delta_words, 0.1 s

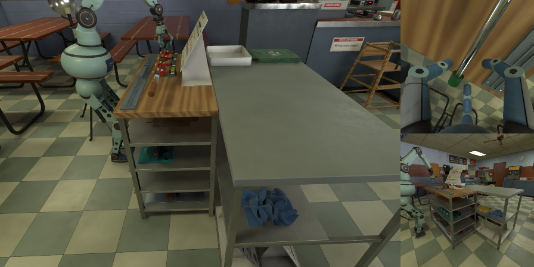R -274 428 1859, 17 99 1, -98 17 -3, 64, tips 0 -39 147, 35 20 147, -35 20 146. Base. Camera 1332, 0 56 83, 100 0 0

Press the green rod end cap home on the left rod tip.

R left 7 near 4 tipaway 0 open 1t500500500i500500500m500500500 B500500500
